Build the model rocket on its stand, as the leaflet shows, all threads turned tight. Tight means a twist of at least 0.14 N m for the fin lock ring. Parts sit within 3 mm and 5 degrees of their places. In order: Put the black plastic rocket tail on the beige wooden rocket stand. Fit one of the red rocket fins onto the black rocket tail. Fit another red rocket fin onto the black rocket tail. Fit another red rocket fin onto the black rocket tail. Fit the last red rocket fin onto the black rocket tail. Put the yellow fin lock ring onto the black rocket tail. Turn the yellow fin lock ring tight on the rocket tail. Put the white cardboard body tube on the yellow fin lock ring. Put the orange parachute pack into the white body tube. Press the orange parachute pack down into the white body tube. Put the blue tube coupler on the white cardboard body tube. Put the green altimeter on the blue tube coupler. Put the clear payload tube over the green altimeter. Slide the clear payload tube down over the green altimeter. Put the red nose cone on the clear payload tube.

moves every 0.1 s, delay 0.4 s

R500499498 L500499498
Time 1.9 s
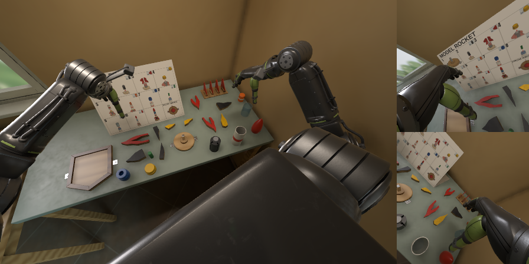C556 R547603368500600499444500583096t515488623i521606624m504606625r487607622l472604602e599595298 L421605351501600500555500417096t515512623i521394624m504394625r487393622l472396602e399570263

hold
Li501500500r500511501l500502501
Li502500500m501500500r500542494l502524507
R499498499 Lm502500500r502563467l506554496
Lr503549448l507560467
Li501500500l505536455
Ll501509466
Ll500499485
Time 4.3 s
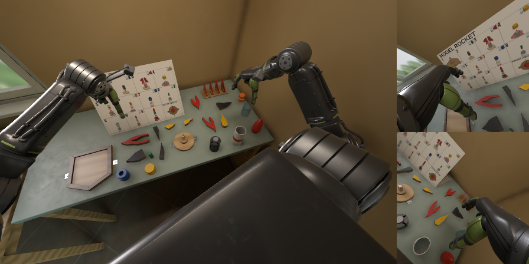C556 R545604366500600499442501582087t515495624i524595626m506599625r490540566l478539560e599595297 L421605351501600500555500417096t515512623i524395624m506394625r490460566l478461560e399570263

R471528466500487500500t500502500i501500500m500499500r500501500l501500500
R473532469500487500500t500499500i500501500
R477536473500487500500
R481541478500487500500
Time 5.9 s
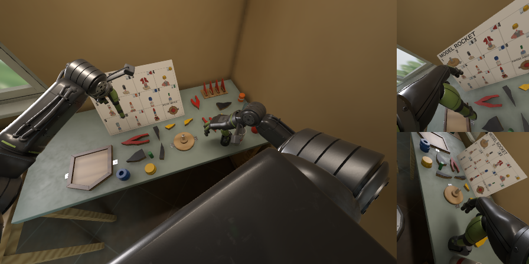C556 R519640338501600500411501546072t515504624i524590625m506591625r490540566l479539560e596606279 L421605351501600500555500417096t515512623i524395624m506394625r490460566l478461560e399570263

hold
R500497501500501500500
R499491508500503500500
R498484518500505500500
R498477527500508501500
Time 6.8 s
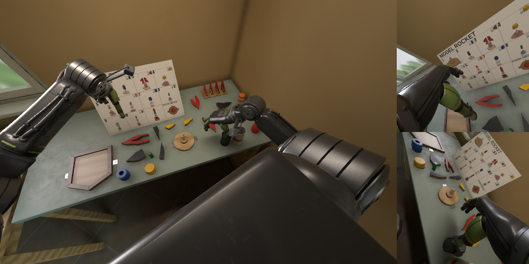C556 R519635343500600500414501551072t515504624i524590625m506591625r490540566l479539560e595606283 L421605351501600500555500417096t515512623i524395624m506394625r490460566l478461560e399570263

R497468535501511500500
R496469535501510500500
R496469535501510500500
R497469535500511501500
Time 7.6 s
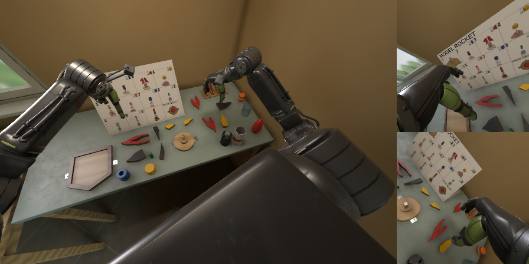C556 R516610375500600500434500575072t515504624i524590625m506591625r490540566l479539560e583600313 L422605351501600500555500417096t515512623i524395624m506394625r490460566l478461560e399570263

R499495502501501500500
hold
hold
hold
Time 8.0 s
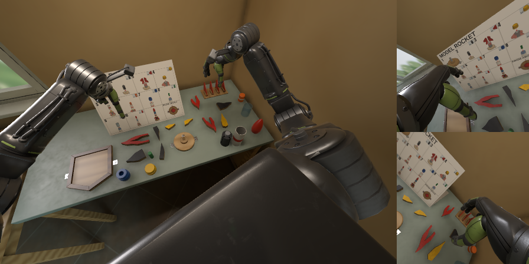C556 R515600387500600500444500583072t515504624i524591625m506591625r490540566l479539560e576593323 L422605351501600500555500417096t515512623i524395624m506394625r490460566l478461560e399570263

hold
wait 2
R500499498
hold
hold
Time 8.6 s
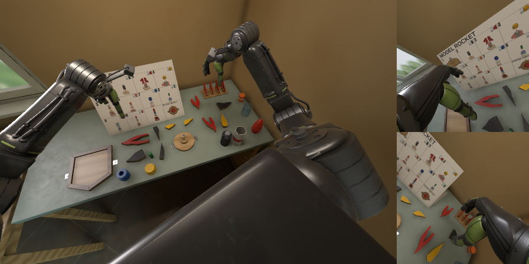C556 R515599387500600500444500583072t515504624i524590625m506591625r490540566l479539560e575593324 L422605351501600500555500417096t515512623i524395624m506394625r490460566l478461560e399570263

hold
B502496502
B509486507
B517473514
B523463520
L503501506 B525460522
B523464519
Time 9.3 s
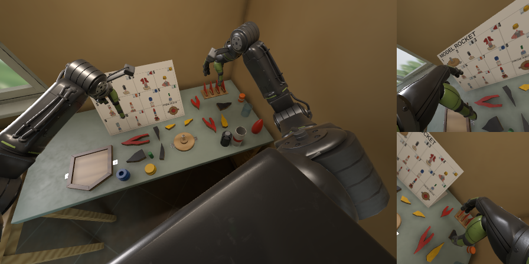C556 R515599388500600501444499583072t515504624i524590625m506591625r490540566l479539560e575593324 L422605351501600500555500417096t515512623i524395624m506394625r490460566l478461560e399570263

B517474513
B508488506
hold
hold
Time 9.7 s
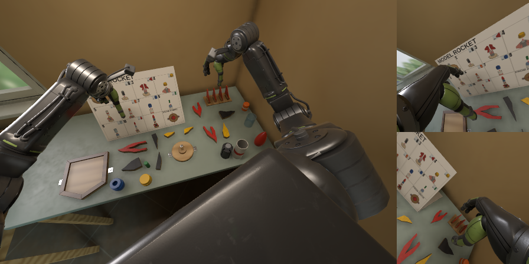C557 R515600388500600500444500583072t515504624i524590625m506591625r490540566l479539560e574593321 L421605351501600500555499417096t515512623i524395624m506394625r490460566l478461560e398570261

hold
hold
hold
hold
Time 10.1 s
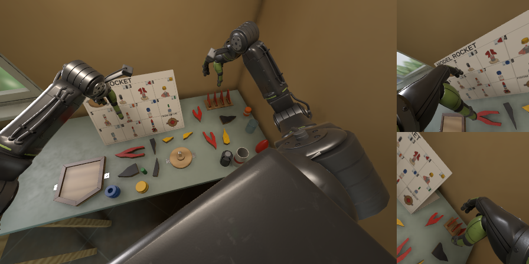C557 R515599386500600501444500583072t515504624i524590625m506591625r490540566l479539560e575593323 L421605349501600500555500417096t515512623i524395624m506394625r490460566l478461560e398570261

hold
hold
hold
L513499495500504500500t500496501i500506501m500505500
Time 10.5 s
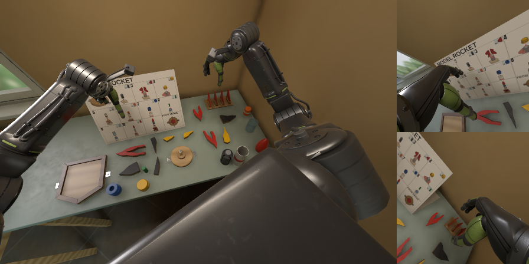C557 R515600387500600500444500583072t515504624i524590625m506591625r490540566l479539560e575593324 L422605351501600500555499417096t515512623i524395624m506394625r490460566l478461560e399570263

L529501492500508500500t500488501i500515501m500512500
L542502488500511500500t500488501m500512500
L548503486500513500500t500495500i500504500m500505500
L550504485500513500500t500495500i500501500m500505500
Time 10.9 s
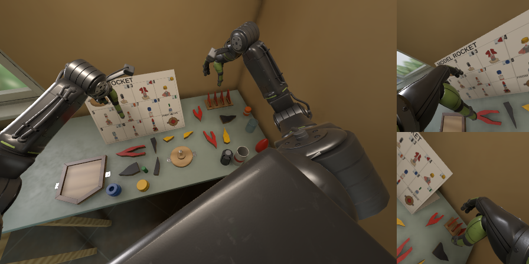C556 R515599387500600501444499583072t515504624i524590625m506591625r490540566l479539560e575593324 L422605351501600500555500416096t515512623i524395624m506394625r490460566l478461560e399570263

L549504484500513500500t500492501i500504500r500500499l501500499e511505507
L550505484500514500500t500497500i500502500r500499500l501500500e513505508
L550505485500514500500t500490500i500504500m500505500r500500499l500500499e515505509
L550506485500514499500t500502500i500499500m500501500r500500501l500501500
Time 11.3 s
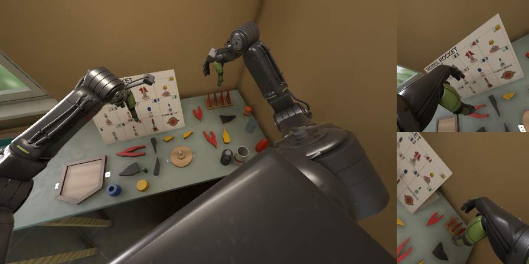C556 R515600387500600500444500583072t515504624i524590625m506591625r490540566l479539560e575593324 L440606346501600500539500408078t515501624i524408626m506406625r490460566l478461560e401573264

L550506485500514499500t500503500
L549507485500514500500
L549507485500514500500e520497513
L550508486500514500500e517483516
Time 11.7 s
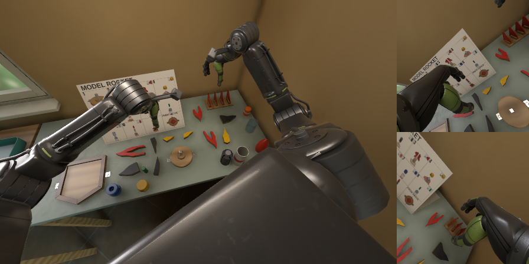C556 R515600387500600500444500583072t515504624i524590625m506591625r490540566l479539560e575593324 L463609339501600500520500402065t515492625i524412626m506411625r490460566l479461559e407575267

L549509486500514500500e518481516
L548511485500513500500e524493513
L548512485500513499500e528507509
L547514485500514499500e531514506
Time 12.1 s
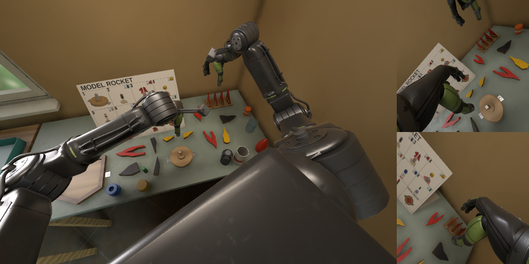C556 R515599387500600500444500583072t515504624i524590625m506591625r490540566l479539560e575593324 L484612333501600500498500400071t515496625i524410626m506410625r490460567l479461560e415577271

L547515485500514500500e532515504
L546518486500514500500e534519501
L545522486500514500500e533521498
L537526488501513499500e527515498
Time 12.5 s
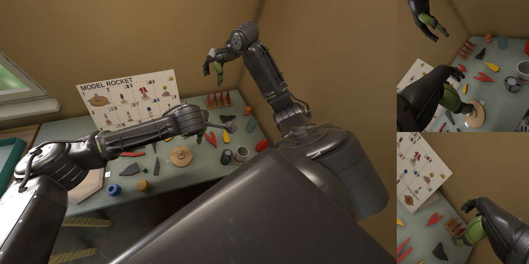C556 R515599387500600500444500583072t515504624i524590625m506591625r490540566l479539560e574593324 L506617327501600499478500402071t515496625i524410626m506410625r490460567l479461560e425573277

L521517493501508499500e514506499
L505505497e505501500
Le501499501
hold
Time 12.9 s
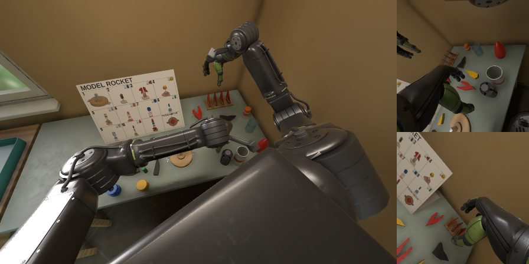C556 R515599387500600500444500583072t515504624i524590625m506591625r490540566l479539560e574593324 L526627321500600499458499409071t515496625i524410626m506410625r490460567l479461560e439581278

L499499499
hold
hold
hold
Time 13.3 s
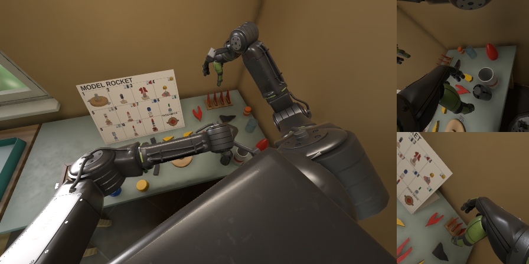C556 R515599387500600500444500583072t515504624i524590625m506591625r490540566l479539560e574593324 L529630320501600500454500411071t515496625i524410626m506410625r490460567l479461560e442582278

L499498498
hold
hold
hold
R498498499 L499499499 B500500499
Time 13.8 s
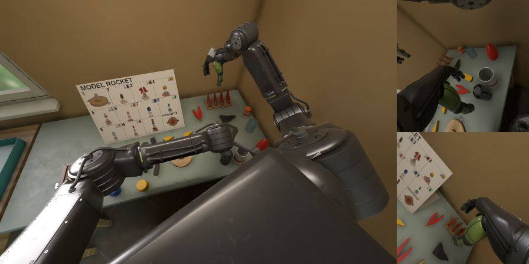C556 R515599387500600500444500583072t515504624i524590625m506591625r490540566l479539560e574593324 L529630320501600500454500411071t515496625i524410626m506410625r490460567l479461560e442582278

R493498500500499500500 L496499500500499500500 B499499496
R487498500500498500500 L491499501500498500500 B497498493
R483498501500498500500 L487499502500498500500 B496497489
R479498501500497500500 L485499503500497500500 B495496486
R474499502501497500500 L482499504500496500500 B493496483
R470499502501496500500 L479499505500496500500 B492495481
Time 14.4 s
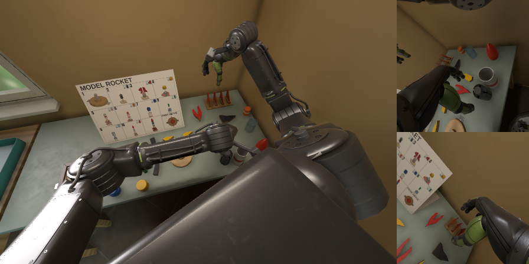C556 R513599388500600500443500582072t515504624i524590625m506591625r490540566l479539560e573593325 L528630321501600500454500411071t515496625i524410626m506410625r490460567l479461560e442582278

R468498501500496501500 L478498504500496500500 B492495479
R467498501500496501500 L477498504500496500500 B492495479
R467499501500496500500 L476499504500496500500 B492495479
R468498500501496500500 L477499503500496500500 B493495479
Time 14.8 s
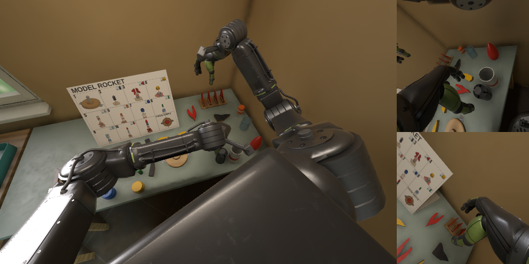C557 R505599389500600500440500580072t515504624i524590625m506591625r490540566l479539560e566593328 L522630322501600499459500409071t515496625i524410626m506410625r490460567l479461560e437583276

R470498500501496500500 L478499503500496500500 B493495480
R473499500500496500500 L481499503501497500500 B493495482
R478498499500497500500 L484499502501497501500 B494496486
R483498498 L488498500e493495499 B496497489
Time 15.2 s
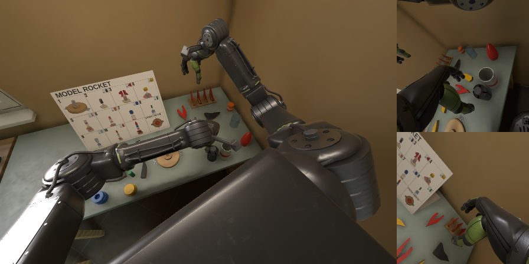C556 R490599390500600500435500576072t515504624i524590625m506591625r490540566l479539560e555592332 L512630325501600499464500407071t515496625i524410626m506410625r490460567l479461560e430583275

R488498498501499500500 L491498499500498500500 B497498492
R493499498 L495499499 B499499495
L498500499
R499499499
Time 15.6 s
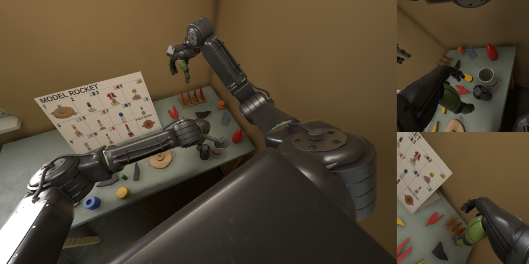C556 R479599391500600500431500572072t515504624i524590625m506591625r490540566l479539560e546590334 L503630327501600500469500405071t515496625i524410626m506410625r490460567l479461560e424583273

R500499499
hold
hold
L505507498t500497500i500504500m500505500
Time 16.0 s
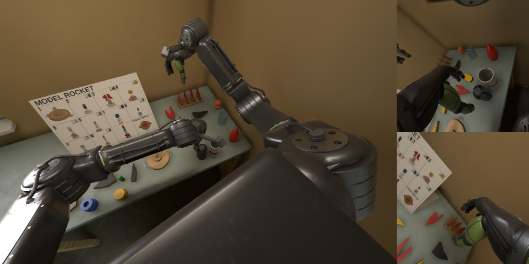C556 R475600390500600501430500572072t515504624i524590625m506591625r490540566l479539560e544590335 L501630327501600500471500404071t515496625i524410626m506410625r490460567l479461560e422582272

L509516498e512516496
R499499499 L509523497499500500500t500497500i500504500m500505500e514524492
L506527497t500497500i500504500m500505500e513528488
L502528498t500497500i500504500m500505500e511527486
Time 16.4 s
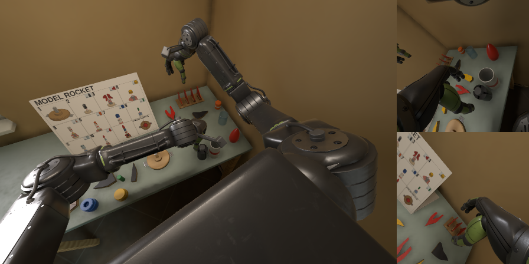C556 R476600390500600501430499572072t515504624i524590625m506591625r490540566l479539560e544590335 L501630327501600500471500404071t515496625i524410626m506410625r490460567l479461560e423582272

L500528498t500497500i500505500m501505500
L499526499t500497500i500505500m501505500
L499521499t500497500i500505500m500505500e506513492
L500511499t500496500i500505500m500505500e505510494
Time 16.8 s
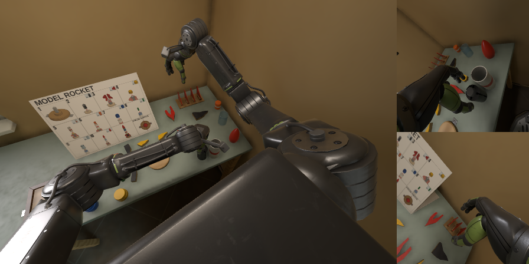C556 R475600391500600501430500572072t515504624i524590625m506591625r490540566l479539560e544590334 L505640326501600499471499404062t515493625i524415626m506417625r490460567l479461560e428591269

Lt500496500i500505500m500505500
R500498498 Lt500496500i500505500m500505500
Lt500500499i500506500m500501500
Lt500495499i500502499m500502499r500500499
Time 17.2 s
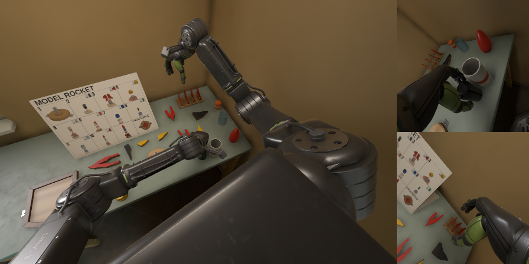C556 R475600391500600501430500572072t515504624i524590625m506591625r490540566l479539560e544590335 L505651327501600499471499404052t515489625i524422626m507423625r490460567l479461560e431599265

Lt500486498i499504499m500505498r500500497l500499498
Lt501478497i499508498m499509497l501500497
L500497498t502477497i499510498m499510497r500500497l501500497
L500488498i499512498m500512497r500500497l501499497
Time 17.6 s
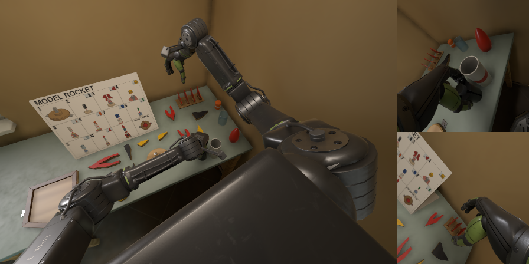C556 R475599390500600501430499572072t515504624i524590625m506591625r490540566l479539560e544590335 L505652326501600499471499404046t515488625i524427626m506427626r490460567l479461560e431600264

L499477499t502478496r500500497l501500497
L493469499500501500500r500500497l500500498
L486466497500502500500t501477496r500500497l500500498
L474469496500504500500
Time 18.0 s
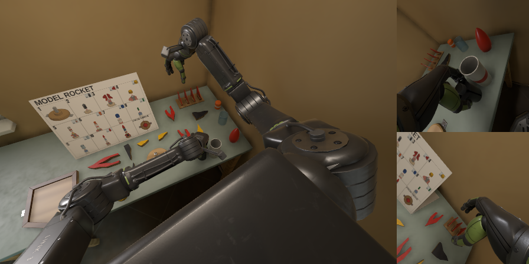C556 R475600390500600501430500572072t515504624i524590625m506591625r490540566l479539560e544590335 L505652326501600499471499404043t515485624i524426625m506427625r490460563l479461557e431600264

L462474496500504500500e464483495
L455479495500504500500r499499498l500499499
L454484495500505500500
L453488495500505500500
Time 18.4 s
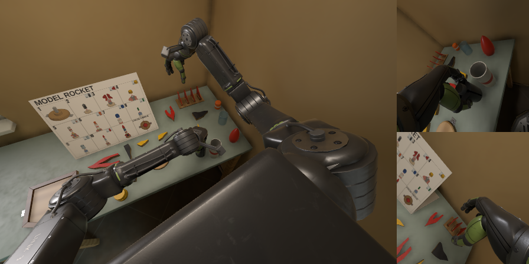C556 R475600390500600501430500572072t515504624i524590625m506591625r490540566l479539560e544590335 L502640326501600499469500405043t516486624i524427626m507428625r491460560l479461554e426596265

L452490495499504500500r500499499l500499499
L452494495499504500500e470493475
L452497495500504500500e472494473
L455502494500504500500r500498499e475493475
